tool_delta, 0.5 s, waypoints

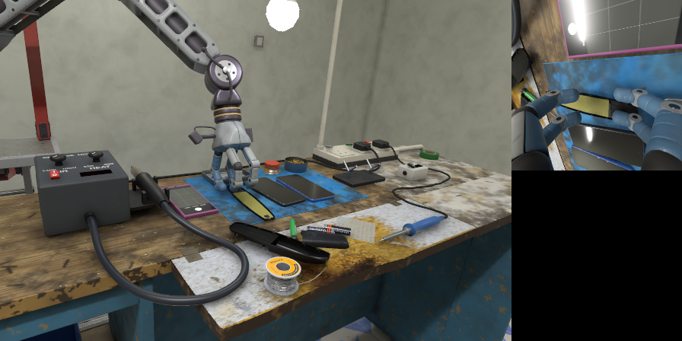R -22 294 710, 18 93 -32, -44 37 82, 44, tips 18 -30 131, 18 30 130, -18 30 131, -18 -30 131. Camera 315, 2 33 95, 100 -7 0

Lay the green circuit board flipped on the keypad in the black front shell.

R500489471506496492499t500500500i500500500m500501500r500500500
